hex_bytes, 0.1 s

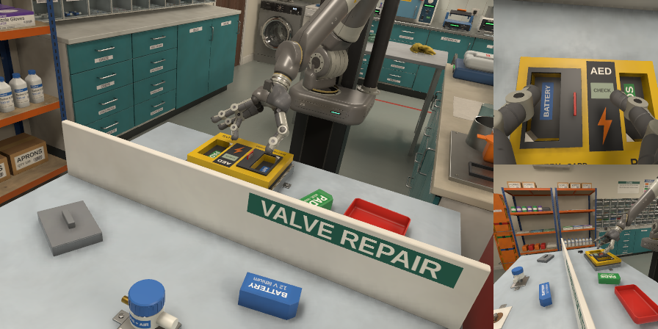R 70 476 1026, -34 76 -55, -88 -6 48, 89, tips 0 -57 176, 30 123 158, 0 55 179, -30 123 158. Base. Camera 1415, 5 48 88, 99 -11 0

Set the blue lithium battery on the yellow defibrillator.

80080080080080080024A800800800800800800800800800800800800832800800
